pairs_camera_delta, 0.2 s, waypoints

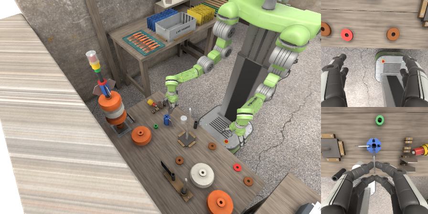R 86 -4 1382, 5 64 77, -63 -57 52, 0, tips 18 -6 146, 18 7 147, -18 5 146, -18 -6 146. L 476 200 1197, 6 63 77, -62 -58 52, 126, tips 18 74 147, 18 -74 147, -18 -74 147, -18 74 147. Base. Camera 1235, -6 -63 -77

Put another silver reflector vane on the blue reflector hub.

R: position x=+0 y=+8 z=+9 rotation rx=+0.0 ry=+0.0 rz=+0.0 grip=+1 thumb thumb_x=+0 thumb_y=+11 thumb_z=-5 index index_x=+0 index_y=-16 index_z=-9 middle middle_x=+0 middle_y=-14 middle_z=-7 ring ring_x=+0 ring_y=+14 ring_z=-7 | L: position x=+0 y=+0 z=+0 rotation rx=+0.0 ry=+0.1 rz=-0.1 | base forward=+0 left=+0 turn_left=+0.0
